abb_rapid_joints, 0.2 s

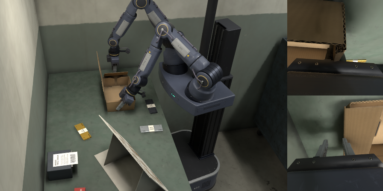R joints -12 38 -41 113 11 28 -19, 401 -329 99, 2 0 -100, 20 98 0, 42. L joints -66 81 -40 107 -24 -15 66, 475 -57 28, 54 -12 -83, 22 97 0, 9. Torso joints 577. Base. Camera 977 1318 1307, -34 -70 -63, -91 41 4
T_ROB_R: MoveAbsJ [-12.3,37.8,-41.2,113.2,11.4,28.5,-19.0], vmax, fine, tool0;
T_ROB_R: g_MoveTo 41.6;
T_ROB_L: MoveAbsJ [-65.6,81.1,-40.3,106.5,-23.6,-14.5,65.6], vmax, fine, tool0;
T_ROB_L: g_MoveTo 8.7;
Set_torso [577.2];
Set_base [0.0,0.0,0.0];

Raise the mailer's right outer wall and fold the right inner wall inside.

T_ROB_R: MoveAbsJ [-16.0,35.0,-41.3,118.4,11.9,20.3,-17.5], vmax, fine, tool0;
T_ROB_R: g_MoveTo 41.8;
T_ROB_L: MoveAbsJ [-67.3,83.8,-41.6,106.4,-20.9,-16.5,66.4], vmax, fine, tool0;
T_ROB_L: g_MoveTo 0.0;
